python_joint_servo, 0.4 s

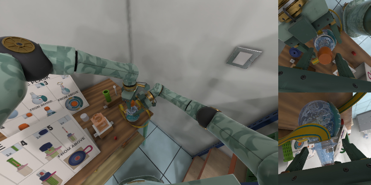R joints 56 19 -61 59 -87 87 63, 489 -3 905, -29 86 -41, -95 -32 0, 88. L joints 111 0 -125 78 136 -73 151, 490 -4 960, -1 1 -100, -90 44 2, 57. Torso joints 353. Base. Camera 142 -9 1392, 70 -8 -71, -12 -99 0
right.servo_j([0.983, 0.330, -1.059, 1.035, -1.526, 1.526, 1.098])
right.gripper.move(0.088)
left.servo_j([1.940, 0.006, -2.179, 1.360, 2.367, -1.273, 2.628])
left.gripper.move(0.057)
torso.move(0.353)
base.move(0.000, 0.000, 0.000)

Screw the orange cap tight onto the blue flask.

right.servo_j([0.985, 0.328, -1.059, 1.031, -1.526, 1.526, 1.094])
right.gripper.move(0.042)
left.servo_j([1.939, 0.005, -2.179, 1.359, 2.368, -1.274, 2.627])
left.gripper.move(0.002)
